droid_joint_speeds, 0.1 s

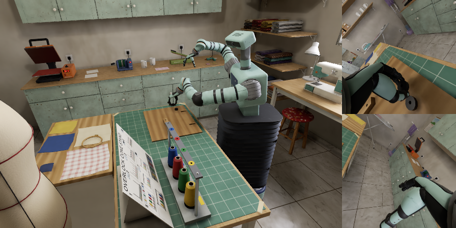R joints 140 116 -107 128 -130 104 -150, 400 -401 1141, 0 0 -100, 91 -42 0, 81, tips 13 -10 103, 18 89 104, 3 90 105. L joints 85 10 -66 75 72 -110 120, 544 -101 916, 0 0 -100, -99 -12 0, 21, tips 13 -21 105, 20 -55 106, 6 -54 105. Torso joints 229. Base. Camera 488 1316 1607, 5 -88 -48, -100 -3 -4

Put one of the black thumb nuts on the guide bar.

[-0.01, 0.01, -0.01, 0.00, 0.00, -0.02, 0.00, 0.00, 0.000, 0.000, 0.000, 0.000, 0.000, 0.000, 0.000, 0.000, 0.000, 0.05, 0.55, 0.07, 0.43, 0.46, -0.42, 0.45, 0.93, 0.000, 0.000, 0.000, 0.000, 0.000, 0.000, 0.000, 0.000, 0.000, 0.003, 0.000, 0.000, 0.00]
